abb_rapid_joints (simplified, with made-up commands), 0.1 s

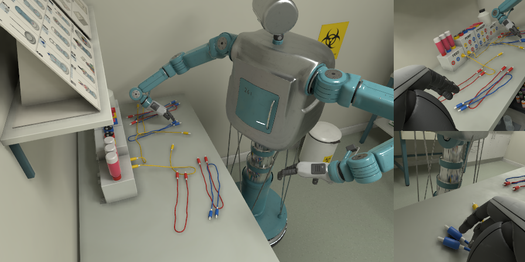R joints 26 58 -35 57 96 -106 -99, 249 -475 41, -53 -5 -85, -9 100 0, 47, tips 15 4 124, 15 89 124, 7 43 74. L joints 85 103 -95 122 133 -53 -48, 292 327 250, -18 -34 -92, -64 75 -15, 96, tips 15 12 123, 21 -106 124, 4 -106 125. Torso joints 373. Base. Camera 960 574 978, -51 -58 -64, -75 66 0
T_ROB_R: MoveAbsJ [26.0,58.0,-35.3,57.3,96.4,-105.5,-99.0], v10, fine, tool0;
T_ROB_R: g_MoveTo 47.2;
T_ROB_R: Set_thumb [14.8,4.3,123.5];
T_ROB_R: Set_index [14.9,89.5,124.2];
T_ROB_R: Set_middle [6.5,43.4,73.9];
T_ROB_L: MoveAbsJ [85.3,103.5,-95.3,121.8,133.3,-53.2,-47.6], v10, fine, tool0;
T_ROB_L: g_MoveTo 96.0;
T_ROB_L: Set_thumb [15.2,12.0,123.1];
T_ROB_L: Set_index [21.2,-105.7,124.2];
T_ROB_L: Set_middle [4.1,-106.2,125.3];
Set_torso [372.8];
Set_base [0.0,0.0,0.0];

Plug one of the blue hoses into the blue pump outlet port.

T_ROB_R: MoveAbsJ [22.8,58.2,-35.1,57.3,96.7,-103.2,-100.8], v150, fine, tool0;
T_ROB_R: Set_thumb [14.8,4.1,123.5];
T_ROB_R: Set_index [14.9,89.4,124.2];
T_ROB_R: Set_middle [6.5,43.3,73.4];
